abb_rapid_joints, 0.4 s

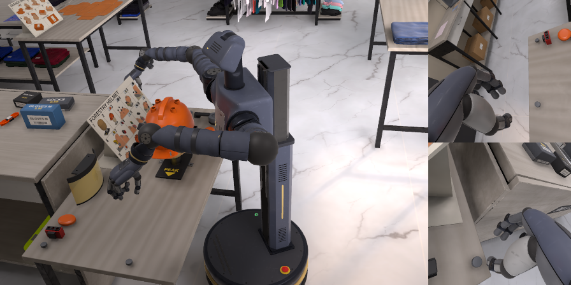R joints 90 91 -98 52 130 -63 -64, 410 -724 106, 3 2 -100, 97 24 4, 38, tips 15 21 124, 24 73 125, 6 73 125, -10 40 66, -21 39 60. L joints -16 120 31 109 100 -60 36, 510 339 323, 0 1 -100, -100 2 0, 34, tips 15 -22 124, 23 -71 125, 6 -71 126, -10 -41 66, -22 -39 59. Torso joints 594. Base. Camera 437 1343 1163, -17 -80 -58, -96 27 -9
T_ROB_R: MoveAbsJ [89.8,91.5,-98.4,52.2,130.4,-62.9,-64.1], vmax, fine, tool0;
T_ROB_R: g_MoveTo 37.6;
T_ROB_R: Set_thumb [15.0,20.6,124.3];
T_ROB_R: Set_index [23.6,73.4,125.2];
T_ROB_R: Set_middle [6.0,72.9,125.3];
T_ROB_R: Set_ring [-9.9,40.0,66.1];
T_ROB_R: Set_little [-21.4,38.8,59.6];
T_ROB_L: MoveAbsJ [-15.8,120.4,31.2,109.1,100.4,-60.5,35.8], vmax, fine, tool0;
T_ROB_L: g_MoveTo 34.2;
T_ROB_L: Set_thumb [14.6,-21.8,124.2];
T_ROB_L: Set_index [23.4,-71.1,125.3];
T_ROB_L: Set_middle [5.8,-70.9,125.6];
T_ROB_L: Set_ring [-9.7,-40.7,65.6];
T_ROB_L: Set_little [-21.7,-39.5,59.3];
Set_torso [594.3];
Set_base [0.0,0.0,0.0];

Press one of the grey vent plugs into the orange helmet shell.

T_ROB_R: MoveAbsJ [82.7,89.6,-104.6,47.9,144.5,-57.5,-74.8], vmax, fine, tool0;
T_ROB_R: g_MoveTo 37.5;
T_ROB_R: Set_thumb [15.1,20.6,124.4];
T_ROB_R: Set_index [23.6,73.5,125.2];
T_ROB_R: Set_middle [6.0,72.8,125.4];
T_ROB_R: Set_ring [-9.3,40.1,66.1];
T_ROB_R: Set_little [-20.8,38.8,59.7];
T_ROB_L: MoveAbsJ [-15.7,120.3,31.2,109.2,100.3,-60.6,35.8], vmax, fine, tool0;
T_ROB_L: g_MoveTo 34.1;
T_ROB_L: Set_thumb [14.2,-21.5,124.2];
T_ROB_L: Set_index [23.1,-71.3,125.3];
T_ROB_L: Set_middle [5.8,-70.8,125.6];
T_ROB_L: Set_ring [-9.8,-40.7,65.3];
T_ROB_L: Set_little [-21.3,-39.4,58.6];
